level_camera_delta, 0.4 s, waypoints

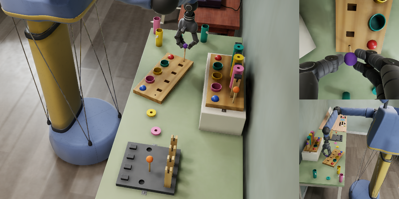R 218 1206 1669, -1 100 3, -86 -2 52, 19, tips 0 -21 176, 15 21 178, -15 20 177. Base. Camera 1353, 0 70 71, 100 -1 0

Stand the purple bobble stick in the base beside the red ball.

R500512499500500500485t500519492i500485495m500485495
